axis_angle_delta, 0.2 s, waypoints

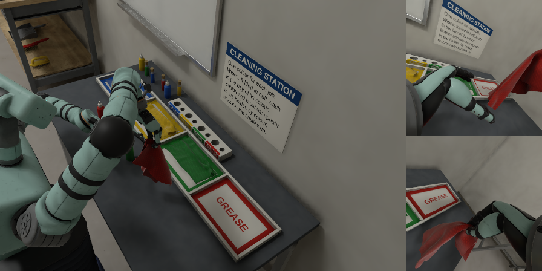R 456 -122 337, 1 0 -100, 17 -99 0, 2, tips 12 32 105, 18 44 106, 3 49 105. L 448 29 191, 0 -95 -31, -100 1 0, 81, tips 12 10 103, 18 -89 104, 3 -89 105. Base. Camera 104 -780 1066, 47 56 -68, 80 -59 7

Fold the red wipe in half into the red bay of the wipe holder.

right position: 0.0 -0.2 0.0; rotation: -0.45 0.51 0.74 2.8; gripper: 0.0; thumb: 0.1 0.3 0.0; index: 0.0 -0.3 -0.1
left position: 0.0 -0.1 -0.1; thumb: 0.0 0.0 0.0; index: 0.0 0.1 0.0; middle: 0.0 0.0 0.0
